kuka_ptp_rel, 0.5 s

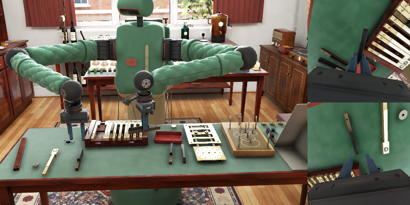R joints 95 40 -100 96 94 -83 -133, 830 -174 889, -1 1 -100, 15 -99 -1, 40. L joints 97 39 -99 107 -87 84 3, 748 109 911, 0 0 -100, -91 -42 0, 11. Torso joints 573. Base. Camera 2026 288 1490, -93 -10 -34, -10 99 -1

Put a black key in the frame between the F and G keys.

R: PTP_REL {A1 -1.70, A2 -0.37, A3 -0.22, A4 -13.34, A5 0.45, A6 0.62, A7 -13.45}
L: PTP_REL {A1 -0.69, A2 -4.34, A3 1.25, A4 4.10, A5 -0.70, A6 0.43, A7 -46.45}
L: GRIP(0.0)
